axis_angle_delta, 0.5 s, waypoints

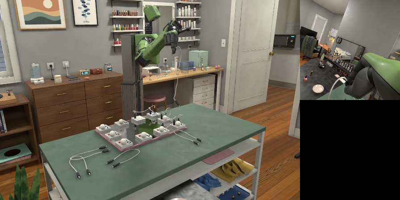R 411 -715 1298, 18 -50 -85, -16 -87 47, 0, tips 14 35 124, 16 57 126, 7 44 66, -10 42 59. Base. Camera 673 -1953 1415, -29 91 -29, 95 30 -2

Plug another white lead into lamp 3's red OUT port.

position: -0.1 -0.2 0.0; rotation: 0.12 0.52 -0.84 0.1; gripper: 0.0; thumb: 0.1 0.8 -0.2; index: 0.1 -0.7 -0.2; middle: 0.0 0.0 0.0; ring: 0.0 0.0 0.0
base: -0.8 0.1 -7.3
